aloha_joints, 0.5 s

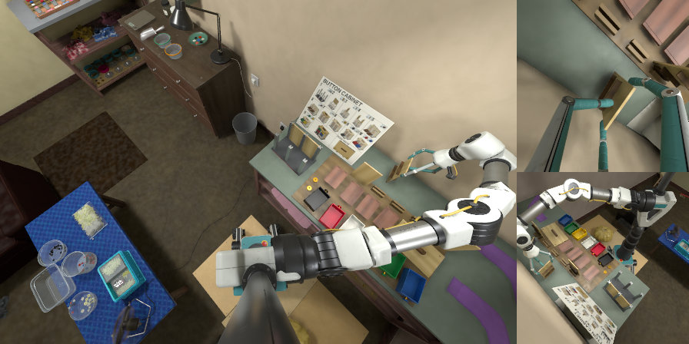R joints -10 107 -29 47 -42 74 77, 361 -814 132, 7 8 -99, 65 76 11, 84, tips 0 17 189, 54 32 200, -55 33 200. Torso joints 330. Base. Camera 84 -29 1032, 36 -2 -93, -9 -100 -1
[-0.171, 1.860, -0.504, 0.821, -0.729, 1.296, 1.344, 0.48, 0.000, 0.017, 0.189, 0.054, 0.032, 0.200, -0.055, 0.033, 0.200, 0.330, 0.000, 0.000, 0.000]

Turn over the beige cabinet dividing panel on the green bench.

[-0.173, 1.848, -0.507, 0.786, -0.728, 1.311, 1.317, 0.39, 0.000, 0.017, 0.189, 0.047, 0.031, 0.201, -0.046, 0.031, 0.200, 0.330, 0.000, 0.000, 0.000]
